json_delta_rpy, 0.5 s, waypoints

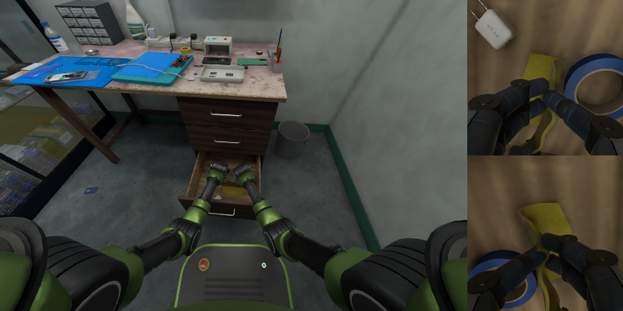R 587 -37 90, -7 7 -99, -97 21 9, 0, tips 0 -6 146, 12 4 148, -12 5 147. L 595 65 100, -9 -7 -99, 100 3 -9, 0, tips 0 6 146, 12 -5 147, -12 -5 148. Base. Head 1 52. Camera 108 1 995, 62 1 -79, 1 -100 0

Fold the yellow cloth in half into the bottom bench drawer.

{"right": {"position": {"x": 13.5, "y": -1.0, "z": -19.0}, "rotation": {"roll": 0.0, "pitch": -0.3, "yaw": 0.0}, "thumb": {"thumb_x": 0.0, "thumb_y": 11.3, "thumb_z": -5.2}, "index": {"index_x": 0.0, "index_y": -9.3, "index_z": -4.0}, "middle": {"middle_x": 0.0, "middle_y": -7.4, "middle_z": -3.3}}, "left": {"position": {"x": 12.1, "y": -1.1, "z": -19.2}, "rotation": {"roll": -0.1, "pitch": -0.3, "yaw": 0.0}, "thumb": {"thumb_x": 0.0, "thumb_y": -11.1, "thumb_z": -5.1}, "index": {"index_x": 0.0, "index_y": 6.7, "index_z": -2.4}, "middle": {"middle_x": 0.0, "middle_y": 9.7, "middle_z": -4.8}}, "base": {"forward": -0.3, "left": 0.2, "turn_left": 0.0}, "head": {"pan": 0.1, "tilt": 0.0}}
